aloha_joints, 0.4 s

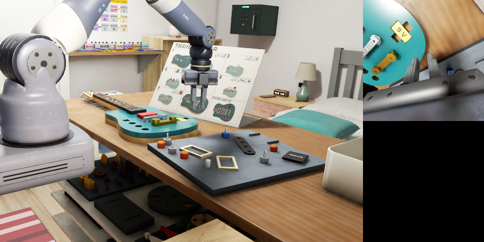R joints -5 51 70 -1 59 -61, 596 38 97, 0 0 -100, 92 -40 0, 20. Torso joints 526. Base. Camera -177 -810 354, 62 74 -26, 78 -63 4
[-0.092, 0.890, 1.216, -0.012, 1.036, -1.062, 0.18, 0.526, 0.000, 0.000, 0.000]

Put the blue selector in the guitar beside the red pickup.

[0.072, 0.927, 1.159, -0.015, 1.057, -0.707, 0.18, 0.526, 0.000, 0.000, 0.000]
